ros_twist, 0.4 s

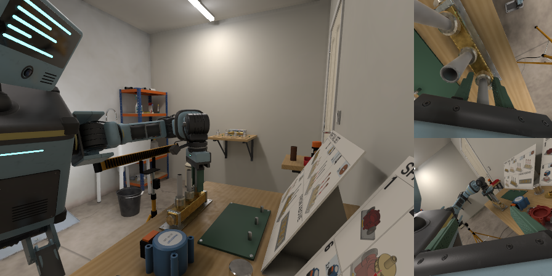R 425 -140 277, 0 100 -7, 92 -3 -39, 110. L 434 445 77, 1 0 -100, -89 45 -1, 40. Camera 901 -47 324, -65 75 -13, 76 65 0

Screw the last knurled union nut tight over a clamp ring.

right_twist: {linear: {x: 0.000, y: 0.000, z: 0.000}, angular: {x: 0.00, y: 0.00, z: 0.00}}
right_gripper: {position: 0.110}
left_twist: {linear: {x: 0.000, y: 0.000, z: 0.001}, angular: {x: -0.02, y: -0.01, z: 2.01}}
left_gripper: {position: 0.040}
